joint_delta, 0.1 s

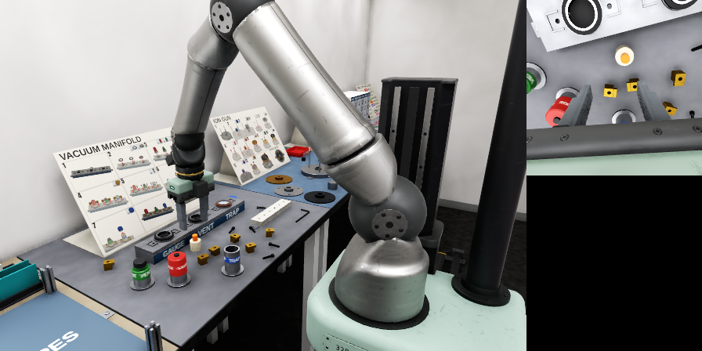R joints 72 33 -32 111 25 42 -20, -23 -480 102, -1 -2 -100, -99 15 1, 56. Torso joints 513. Base. Camera 582 109 494, -81 -50 -31, -53 85 -1

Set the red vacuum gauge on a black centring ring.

R436467506545482486525500 B500500500
